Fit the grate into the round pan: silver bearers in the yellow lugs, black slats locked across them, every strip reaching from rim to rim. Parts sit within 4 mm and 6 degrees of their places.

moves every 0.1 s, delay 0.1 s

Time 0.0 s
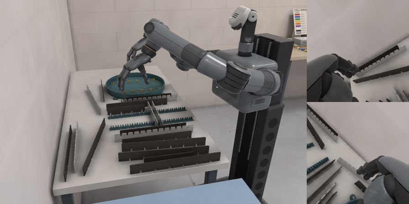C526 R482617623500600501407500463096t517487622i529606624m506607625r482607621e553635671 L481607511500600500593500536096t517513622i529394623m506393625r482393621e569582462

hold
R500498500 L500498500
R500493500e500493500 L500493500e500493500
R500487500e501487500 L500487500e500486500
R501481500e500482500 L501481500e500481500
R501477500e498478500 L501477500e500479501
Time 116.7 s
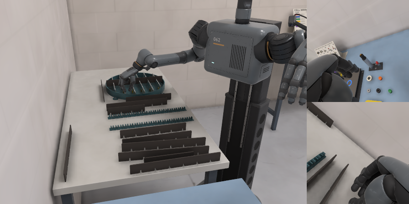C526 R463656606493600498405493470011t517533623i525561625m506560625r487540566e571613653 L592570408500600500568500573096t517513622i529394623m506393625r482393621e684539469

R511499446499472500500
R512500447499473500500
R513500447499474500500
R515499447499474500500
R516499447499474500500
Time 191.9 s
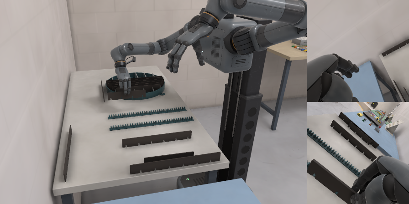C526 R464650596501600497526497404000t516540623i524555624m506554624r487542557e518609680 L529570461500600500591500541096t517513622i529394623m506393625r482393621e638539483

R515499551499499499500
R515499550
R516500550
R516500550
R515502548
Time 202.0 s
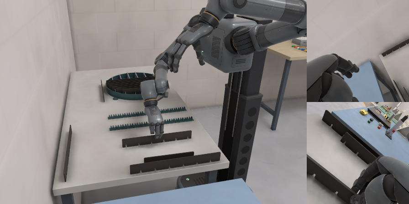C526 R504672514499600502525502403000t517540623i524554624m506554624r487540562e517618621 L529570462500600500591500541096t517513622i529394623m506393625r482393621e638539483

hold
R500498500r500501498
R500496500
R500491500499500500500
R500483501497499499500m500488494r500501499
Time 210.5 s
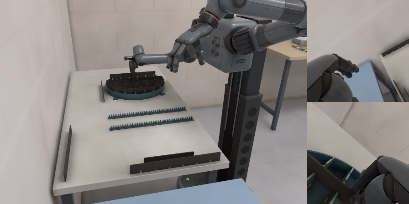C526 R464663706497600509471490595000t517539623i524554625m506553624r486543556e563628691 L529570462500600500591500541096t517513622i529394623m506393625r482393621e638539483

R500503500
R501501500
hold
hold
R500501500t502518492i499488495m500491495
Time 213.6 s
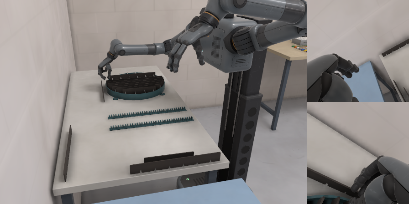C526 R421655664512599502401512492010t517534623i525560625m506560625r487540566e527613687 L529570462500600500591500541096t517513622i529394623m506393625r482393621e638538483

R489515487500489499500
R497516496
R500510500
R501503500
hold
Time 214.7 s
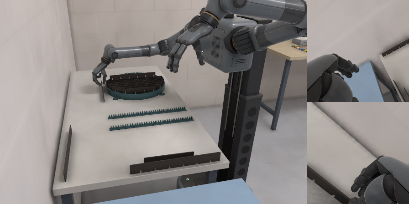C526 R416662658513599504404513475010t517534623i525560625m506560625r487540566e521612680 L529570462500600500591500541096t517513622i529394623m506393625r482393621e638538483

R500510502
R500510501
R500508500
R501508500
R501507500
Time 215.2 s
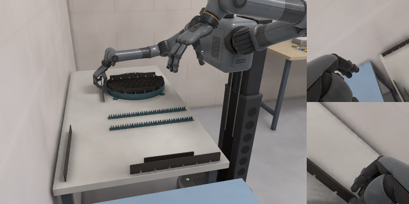C526 R416668659513599504404513475010t517534623i525560625m506560625r487540566e521613679 L529570462500600500591500541096t517513622i529394623m506393625r482393621e638538483

R500505500
hold
hold
hold
Rt500504500i499495500m500495500
hold
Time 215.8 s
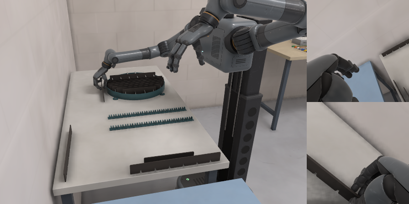C526 R416670659513599504404513475010t517534623i525560625m506560625r487540566e521614678 L529570462500600500591500541096t517513622i529394623m506393625r482393621e638538483

Ri499494500m500495500
Rt500503501i499494500m500495500
Rt501504499i500497499m500498499
Rt502515494i499492496m500494496r500500498
Rt503525489i499488494m500490494r500500497
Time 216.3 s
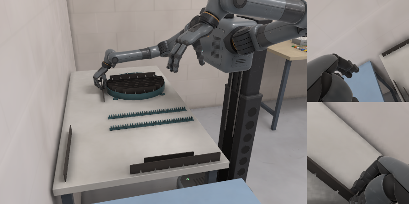C526 R416670659513599505404513475001t517536624i524554626m506554625r487540566e521614678 L529570462500600500591500541096t517513622i529394623m506393625r482393621e638538483

Rt503526487i499486493m500489493r500500497
Rt503526488i499485493m500488493r500500497
Rt504525489m500488494r500500497
Rr500500497
Rr500500497
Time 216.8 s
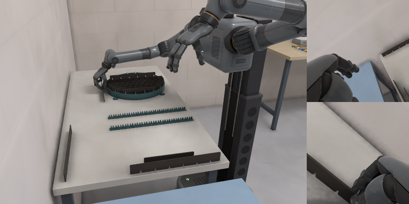C526 R416671659513599505404513475000t516540623i524555625m506554624r487540562e521614678 L529570462500600500591500541096t517513622i529394623m506393625r482393621e638538483

hold
Rr500501498
R501497501
R501494501499500502500
R501488501498500506500r500501499
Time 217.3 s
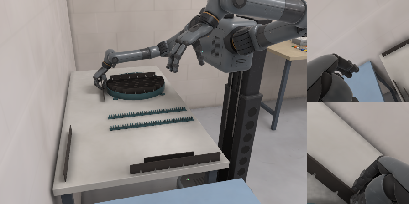C526 R416670659513599504404513475000t517540623i524555625m506554624r487541558e521614679 L529570462500600500591500541096t517513622i529394623m506393625r482393621e638538483

R502481501497499509500
R502474501497498510500
R502471501497499508500
R501473501498499506500
R501477501499499504500
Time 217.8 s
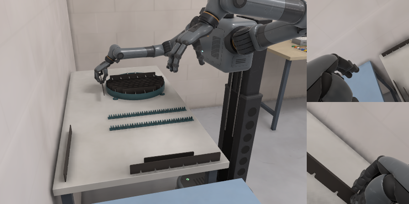C526 R416659659497600500404497472000t517540623i524555625m506554624r487542557e528615685 L529570462500600500591500540096t517513622i529394623m506393625r482393621e638538483

R500484500499500502500
R500492499
hold
R501498500
hold
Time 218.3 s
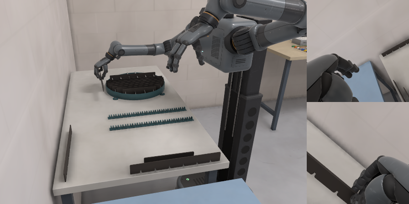C526 R416654659494600499404494472000t517540623i524555625m506554624r487542557e529614688 L529570462500600500591500541096t517513622i529394623m506393625r482393621e638538483

R502494502500501500500
R504486505500504500500
R509484511500508500500
R515489517500514500500
R518495522500518500500
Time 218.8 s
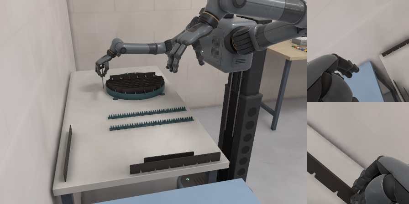C526 R419650662494600499402494481000t517540623i524555625m506554624r487542557e531614690 L529570462500600500591500541096t517513622i529394623m506393625r482393621e638538483

R519498522501518500500
R519498522501518499500
R518498522500518499500
R518499522500518500500
R519499522501519500500
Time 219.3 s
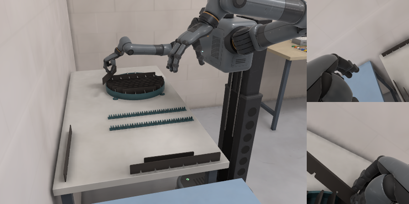C526 R429649675494600501401494516000t517540623i524555625m506554624r487542557e542617694 L529570462500600500591500541096t517513622i529394623m506393625r482393621e638538483

R519498522501519499500
R519498522501518499500e512503504
R519499522501518500500e512503503
R518499521500518500500e511504501
R518499522500519499500e509504500
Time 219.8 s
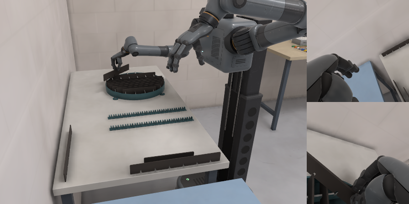C526 R439649687495600504413494549000t517540623i524555625m506554624r487542557e550620695 L529570462500600500591500541096t517513622i529394623m506393625r482393621e638539483

R519499522501518499500e508503500
R519499521501518499500
R518499521500518499500
R518499522500518499500
R519499522501519499500
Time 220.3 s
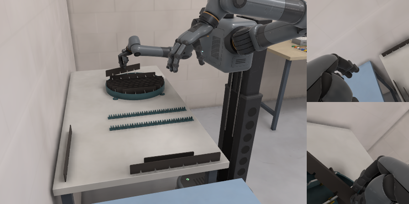C526 R449649699497600505435494576000t517540623i524555625m506554624r487542557e555622695 L529570462500600500591500541096t517513622i529394623m506393625r482393621e638539483

R519499521501519499500
R518498522501518499500
R517501521501517499500
R516506519500516499500e504502499
R512511514500512500500e504502499
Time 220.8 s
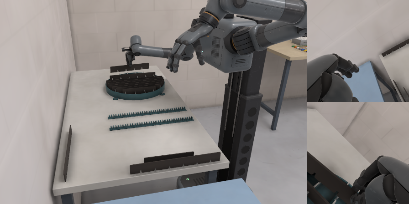C526 R459650711500600506465494593000t517540623i524555625m506554624r487542557e558625693 L529570462500600500591500541096t517513622i529394623m506393625r482393621e638539483

R506515506500506500500e504503498
R502512501
R500505499
hold
hold
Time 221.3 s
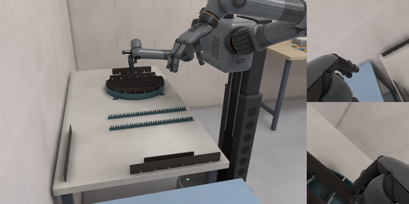C526 R462656714501600506473494596000t517540623i524555625m506554624r487542557e559626693 L529570462500600500591500541096t517513622i529394623m506393625r482393621e638539483

hold
R501498500
hold
R501499500
R501500500500501499500
R501502500
R500502499
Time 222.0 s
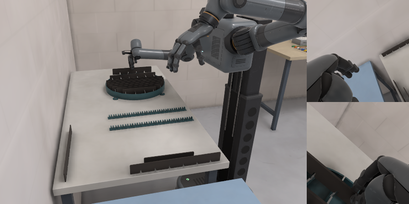C526 R462656714501600506473495596000t517540623i524555625m506554624r487542557e559626692 L529570462500600500591500541096t517513622i529394623m506393625r482393621e638539483

R500503499
R500503500
R501503500
R501503500
R501504500
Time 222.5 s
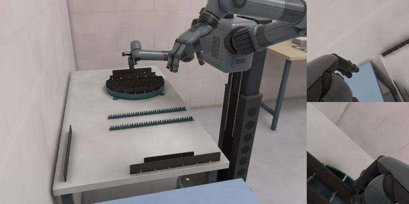C526 R462659714502600506473495596000t517540623i524555625m506554624r487542557e559626692 L529570462500600500591500541096t517513622i529394623m506393625r482393621e638539483

R500504500
R500504499
R500504499
R501504500
R501504500
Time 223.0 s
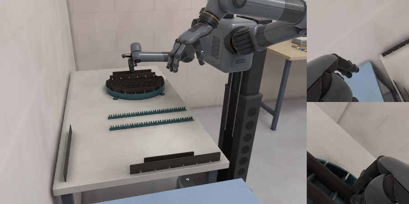C526 R462662714502600506473495596000t517540623i524555625m506554624r487542557e559627691 L529570462500600500591500541096t517513622i529394623m506393625r482393621e638539483

R501504500
R501504500
R500504500
R500503500
hold
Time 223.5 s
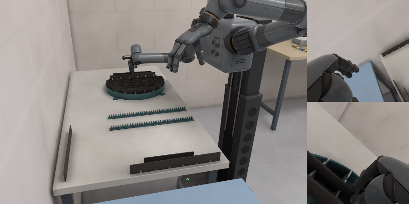C526 R462665714502600506473495596000t517540623i524555625m506554624r487542557e560627691 L529570462500600500591500541096t517513622i529394623m506393625r482393621e638539483

hold
R501500500t503518492i499488495m500490495r500501499
Rt501506498i500496499m500497499r500501500
Rt500499500i500501500m500501500r500499500
R500500501t500499500i500501500m500501500r500499501
Rt500499500i500502500m500502500
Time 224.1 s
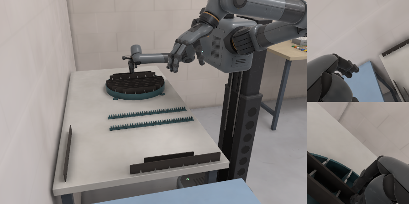C526 R462665714501600506473494596001t517538623i524556625m506555625r487542557e560628691 L529570462500600500591500541096t517513622i529394623m506393625r482393621e638539483

Rt500498500i500502500m500502500
Rt500497500i500503500m500503500
hold
R500499500i500502500m500503500r500500501
R500493500r500499504
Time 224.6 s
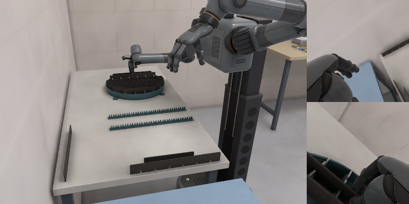C526 R462665714501600506473495596008t517535623i525559625m506559625r487542557e560628691 L529570462500600500591500541096t517513622i529394623m506393625r482393621e638539483

R500485500r500499505
R500479500t500499501r500499506
R500475500r500499505e496494506
R500477500e496494506
R500483500r500500502e497496504
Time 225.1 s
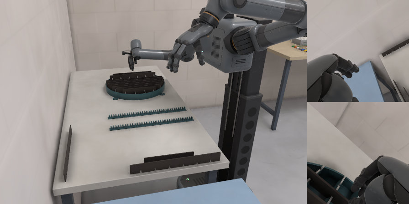C526 R462655714501600506473494596010t517533624i525560625m506560625r487540565e559626692 L529570462500600500591500541096t517513622i529394623m506393625r482393621e638539483

R500491500
hold
R500499500
hold
B500500501
B500500508
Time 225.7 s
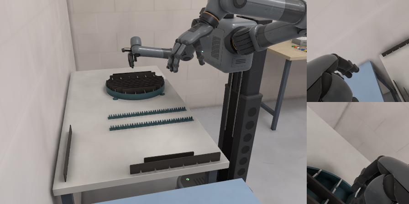C526 R462652714501600506473495596010t517533624i525560625m506560625r487540566e558625693 L529570462500600500591500541096t517513622i529394623m506393625r482393621e638539483

B500500521
R500500499 L501500499 B500500537
R500500498 L502500498 B500500550
R500499498 B500500560
R500499498 L502500499 B500500567
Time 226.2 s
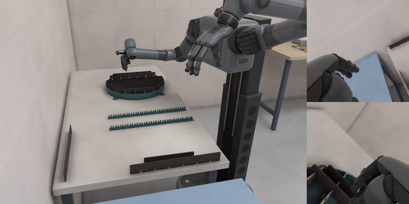C526 R449652696501600506462495592010t517533624i525560625m506560625r487540567e549625688 L546570454500600500586500551096t517513622i529394623m506393625r482393621e649539487

B500500571
B500500572
R500500500 B500500571
B500500565
B500500557
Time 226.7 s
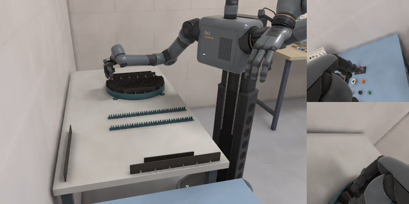C526 R429652650499600506439495579010t517533624i525560625m506560625r487540567e527625670 L587570443500600500569500572096t517513622i529394623m506393625r482393621e677539502

R500500501 B500500546
B500500534
B500500519
R499500502 L498500500 B503500504
R500500502 L497500500 B513500494
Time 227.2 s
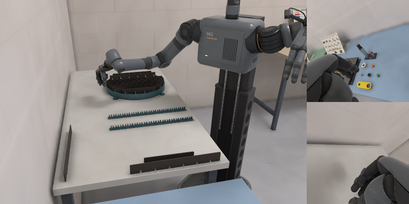C526 R423652626498600506429494570010t517533624i525560625m506560625r487540567e517625656 L609570442500600500559500581096t517513622i529394623m506393625r482393621e691539515

R499501501 B528500486
B542499481
B550499478
B552499478
B547499480
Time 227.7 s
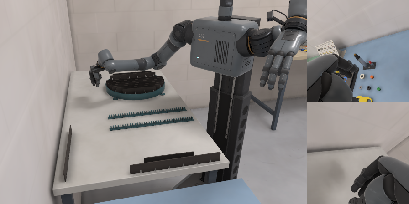C526 R414652624498600506433495574010t517533624i525560625m506560625r487540567e509625649 L588570429500600499563501577096t517513622i529394623m506393625r482393621e675539497

B536499484
B521500492
hold
hold
R503498501
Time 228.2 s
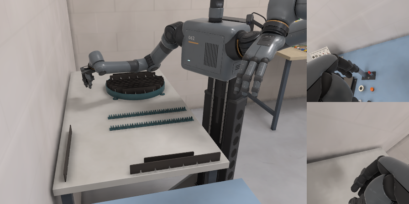C526 R404652621499600506436495577010t517533624i525560625m506560625r487540567e500625641 L568570418500600500567500574096t517513622i529394623m506393625r482393621e659539482

hold
hold
hold
hold
hold
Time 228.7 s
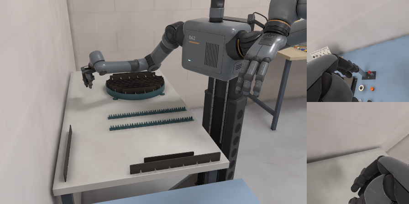C526 R404652621499600506436495577010t517533624i525560625m506560625r487540567e500625641 L568570418500600500567500574096t517513622i529394623m506393625r482393621e659539482

hold
hold
R504501490500496500500
R509501479500491500500
R515500467499486499500
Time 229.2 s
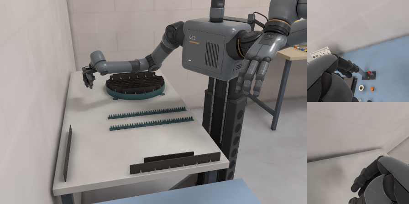C526 R406652618499600506433495574010t517533624i525560625m506560625r487540567e501625641 L569570418500600500567500574096t517513622i529394623m506393625r482393621e659539482

R520499457499481499500
R523500452499479500500e507502503
R523501451499479499500e505501503
R523501451499479499500e503501500
R524500451498478499500e501501499
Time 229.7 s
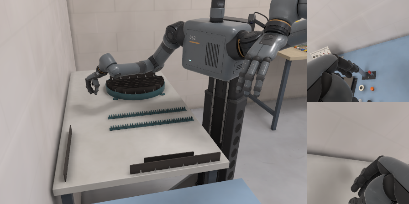C526 R417653593498600505411496545010t517533624i525560625m506560625r487540567e505627642 L569570418500600500567500574096t517513622i529394623m506393625r482393621e659539482

R525500451498478499500e500501498
R526500452499478499500e497501496
R527500453499478498500e496501495
R528501453499478498500e495502494
R529501453499478499500e494502493
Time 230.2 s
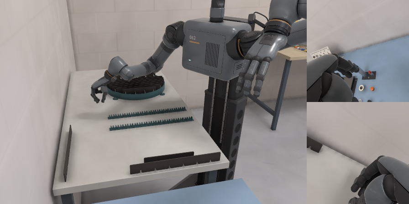C526 R430653569499600503400498509010t517533624i525560625m506560625r487540567e504627640 L569570418500600500567500574096t517513622i529394623m506393625r482393621e659539482

R530501454499478499500e492502491
R530500455499478498500e491502489
R531500455499478498500e491502487
R533500456499478499500e490502485
R534501457499478499500
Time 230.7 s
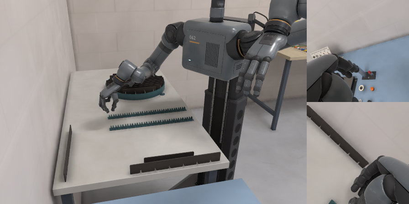C526 R448654542500600503407501463010t517533624i525560625m506560625r487540567e499628634 L569570418500600500567500574096t517513622i529394623m506393625r482393621e659539482

R534501458499478498500
R535500458500478498500
R536500459500478499500
R537501460500478499500
R538501460500478499500
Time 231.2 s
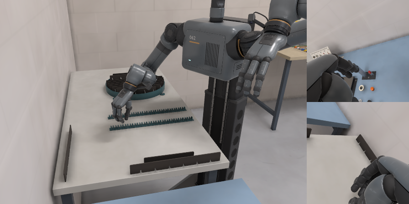C526 R468655519501600504430503428010t517533624i525560625m506560625r487540567e493630623 L569570418500600500567500574096t517513622i529394623m506393625r482393621e659539482

R539500460500477499500
R539500462500478499500
R540501463500478499500
R542501464500478499500
R542501465500478499500
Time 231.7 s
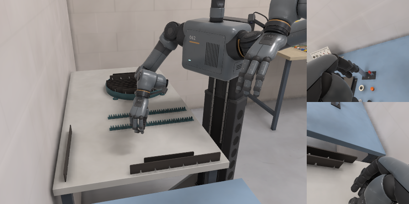C526 R489656497500600506466506406010t517533624i525560625m506560625r487540567e489631605 L569570418500600500567500574096t517513622i529394623m506393625r482393621e659539482

R543500465500478499500
R543500466500479499500
R544501466501479499500
R543501467501479499500
R537505473500482499500
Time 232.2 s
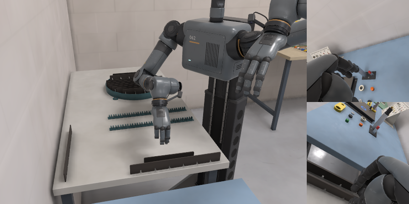C526 R513657478498600508507508401010t517533624i525560625m506560625r487540567e489629584 L569570418500600500567500574096t517513622i529394623m506393625r482393621e659539482

R529510479500486499500
R516514488500492500500
R505516497
R500510501499500499500
R499504501
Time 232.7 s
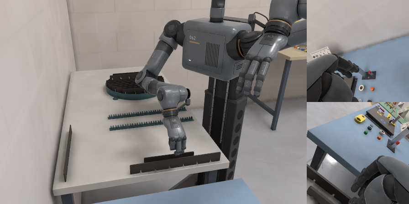C526 R523663470497600509524509403010t517533624i525560625m506560625r487540567e492627573 L569570418500600500567500574096t517513622i529394623m506393625r482393621e659539482

R499500500
hold
hold
hold
R500505498
